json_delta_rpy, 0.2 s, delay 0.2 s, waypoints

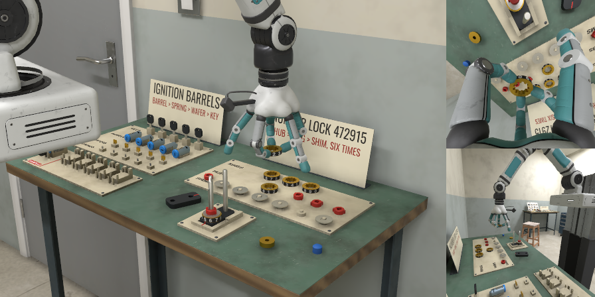R 591 -17 130, 1 0 -100, 96 29 1, 34, tips 0 -25 132, 91 -29 144, 15 21 132, -14 20 132, -91 -30 146. Base. Camera -225 -894 593, 58 74 -35, 78 -62 -1

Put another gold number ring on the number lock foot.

{"arm": {"position": {"x": -89.9, "y": 18.1, "z": 0.2}, "rotation": {"roll": -0.1, "pitch": 0.8, "yaw": -8.0}, "grip": 0.12, "thumb": {"thumb_x": 0.0, "thumb_y": 6.5, "thumb_z": -3.7}, "index": {"index_x": -1.9, "index_y": 1.0, "index_z": 1.1}, "middle": {"middle_x": -3.0, "middle_y": -4.8, "middle_z": -2.8}, "ring": {"ring_x": 3.6, "ring_y": -4.4, "ring_z": -2.6}, "little": {"little_x": -8.5, "little_y": -3.0, "little_z": -5.3}}, "base": {"forward": 0.7, "left": -0.1, "turn_left": 0.0}}
